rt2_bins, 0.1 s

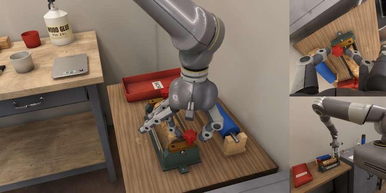R 609 -87 122, 0 0 -100, -82 57 0, 44, tips 0 -35 176, 30 125 157, 0 32 178, -30 121 160. Base. Camera 389 -478 564, 21 79 -58, 95 -30 -7

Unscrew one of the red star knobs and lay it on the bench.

0 128 128 128 128 128 128 195 128 130 128 128 128 128 128 126 128 128 127 129 128 128 128
